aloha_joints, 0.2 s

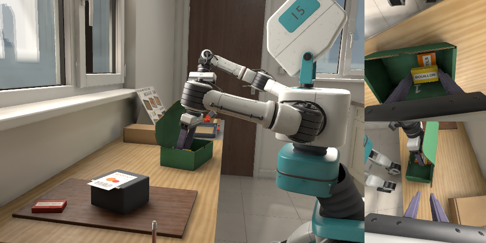R joints 109 30 -85 47 -64 105 -67, 575 -202 998, -3 41 -91, 100 5 -1, 30. L joints 102 18 -96 90 -92 84 -104, 523 43 831, 25 1 -97, -7 100 0, 79. Torso joints 203. Base. Camera -40 1168 1163, 45 -88 -16, -89 -46 3
[1.784, 0.311, -1.675, 1.570, -1.608, 1.470, -1.814, 0.61, 1.904, 0.515, -1.475, 0.818, -1.110, 1.826, -1.162, 0.23, 0.203, 0.000, 0.000, 0.000]

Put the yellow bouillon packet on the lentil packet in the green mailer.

[1.762, 0.316, -1.689, 1.583, -1.630, 1.447, -1.811, 0.70, 1.904, 0.516, -1.475, 0.819, -1.110, 1.826, -1.162, 0.23, 0.203, 0.000, 0.000, 0.000]
